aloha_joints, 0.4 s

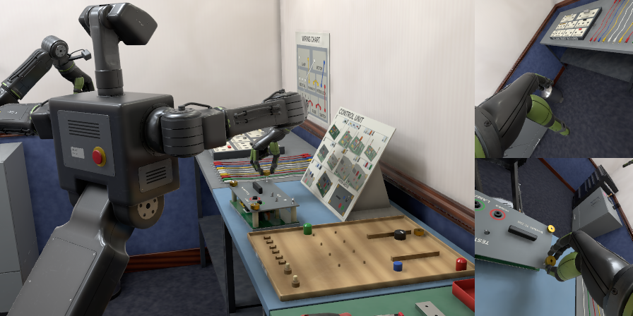R joints 92 16 -103 48 135 -87 -101, 538 -82 106, 2 -1 -100, -63 78 -2, 18, tips 15 29 124, 24 62 126, 6 61 125, -11 43 56, -22 42 51. L joints 106 104 -63 117 86 -99 30, 300 501 321, -1 0 -100, -94 -35 1, 96, tips 15 12 123, 21 -106 124, 4 -106 125, -13 -107 122, -28 -104 102. Torso joints 358. Base. Camera -821 -1066 579, 75 61 -25, 62 -78 -5
[1.858, 1.817, -1.103, 2.045, 1.506, -1.720, 0.515, 1.00, 0.015, 0.012, 0.123, 0.021, -0.106, 0.124, 0.004, -0.106, 0.125, -0.013, -0.107, 0.122, -0.028, -0.104, 0.102, 1.605, 0.280, -1.797, 0.841, 2.363, -1.522, -1.767, 0.18, 0.015, 0.029, 0.124, 0.024, 0.062, 0.126, 0.006, 0.061, 0.125, -0.011, 0.043, 0.056, -0.022, 0.042, 0.051, 0.358, 0.000, 0.000, 0.000]

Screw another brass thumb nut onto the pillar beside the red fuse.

[1.858, 1.817, -1.103, 2.045, 1.506, -1.720, 0.515, 1.00, 0.015, 0.012, 0.123, 0.021, -0.106, 0.124, 0.004, -0.106, 0.125, -0.013, -0.107, 0.122, -0.028, -0.104, 0.102, 1.591, 0.265, -1.793, 0.799, 2.367, -1.548, -1.781, 0.03, 0.017, 0.042, 0.120, 0.022, 0.055, 0.124, 0.006, 0.057, 0.124, -0.011, 0.042, 0.056, -0.022, 0.042, 0.051, 0.358, 0.000, 0.000, 0.000]
